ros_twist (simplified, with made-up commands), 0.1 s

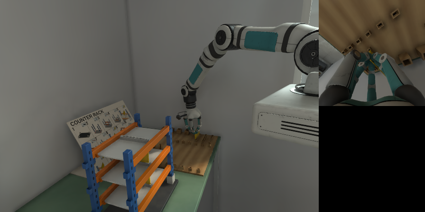R 650 -230 891, -13 -5 -99, 36 -93 0, 10, tips 0 -14 146, 8 -3 147, 8 9 146, -8 11 146, -8 -2 147. Base. Camera -13 699 1368, 69 -67 -26, -71 -71 -5

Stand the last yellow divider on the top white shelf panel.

twist: {linear: {x: -0.023, y: 0.078, z: 0.151}, angular: {x: 0.00, y: 0.00, z: 0.26}}
gripper: {position: 0.000}
thumb: {thumb_x: 0.000, thumb_y: 0.000, thumb_z: 0.000}
index: {index_x: 0.000, index_y: 0.000, index_z: 0.000}
middle: {middle_x: 0.000, middle_y: 0.000, middle_z: 0.000}
ring: {ring_x: 0.000, ring_y: 0.000, ring_z: 0.000}
little: {little_x: 0.000, little_y: 0.000, little_z: 0.000}
cmd_vel: {linear: {x: 0.000, y: 0.000}, angular: {z: 0.00}}
